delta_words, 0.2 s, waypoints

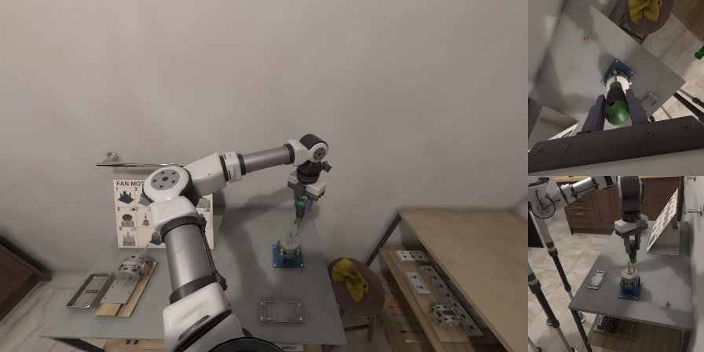R 133 445 437, 0 100 0, 73 0 -69, 33. Base. Camera 714, 0 58 81, 100 0 0

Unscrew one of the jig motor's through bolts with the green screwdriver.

R down 1 ccw 12 close 9 B499500500
